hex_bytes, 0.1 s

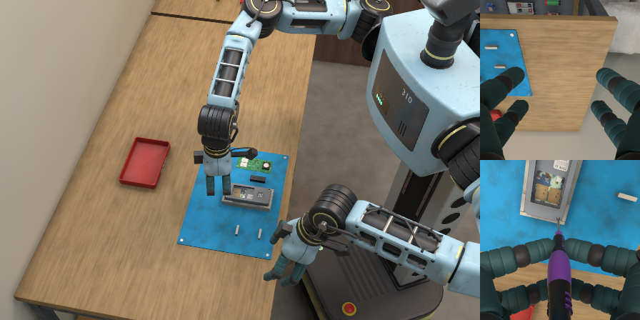R -52 1057 753, -1 100 -2, 7 -2 -100, 3, tips 19 -10 108, 19 9 108, -19 5 106, -19 -5 106. L 81 961 500, -35 94 6, -18 0 -98, 65, tips 19 41 131, 19 -41 131, -19 -41 131, -19 41 131. Base. Camera 1135, 0 79 62, 100 0 0

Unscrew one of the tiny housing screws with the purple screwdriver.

801801815800800800FFF80080080080080080080080080080080080080080080080080080068C800800800800800800800800800800800800800800800
